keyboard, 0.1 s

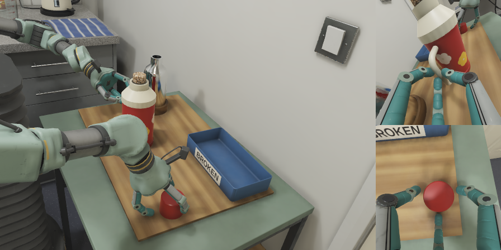R 13 577 552, 41 89 18, -7 23 -97, 80, tips 0 -48 147, 42 24 147, -41 24 147. L -143 514 919, 77 27 -57, -60 0 -80, 14, tips 0 15 146, 15 -9 145, -10 -7 145. Base. Camera 622, 6 54 84, 99 -11 0

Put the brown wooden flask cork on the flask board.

R> r9 L> x14 thumb 0 -7 -5 index -9 6 -6 middle 9 5 -7
